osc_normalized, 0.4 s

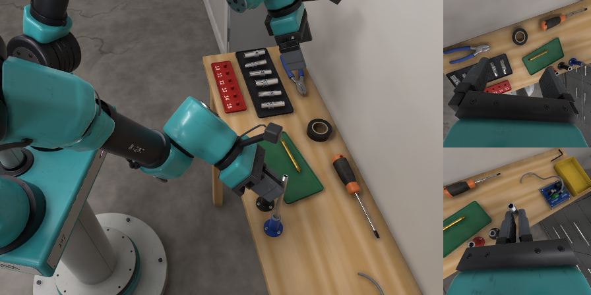R 612 -78 162, 80 -19 -57, -2 -95 30, 9. L 630 247 227, 43 -9 -90, -9 -99 6, 94. Camera 584 -465 791, -11 59 -80, 98 18 0

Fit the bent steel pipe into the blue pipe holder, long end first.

[0.001, -0.001, -0.064, 0.000, 0.000, 0.000, 1.00, 0.000, 0.000, 0.000, 0.000, 0.000, 0.000, -1.00]
